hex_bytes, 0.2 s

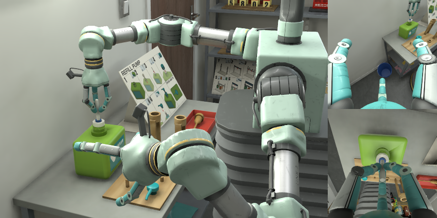R -236 581 1367, 0 100 0, 70 0 72, 7, tips 0 -11 146, 10 5 146, -10 6 146. L -105 441 761, -60 42 68, 61 -31 73, 142, tips 0 82 147, 71 -41 147, -71 -41 147. Base. Camera 813, -1 40 92, 100 1 0

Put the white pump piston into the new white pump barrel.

800804878800800800FFF800800800800800800800800800800800800800800800000800800800800800800800800800800800800
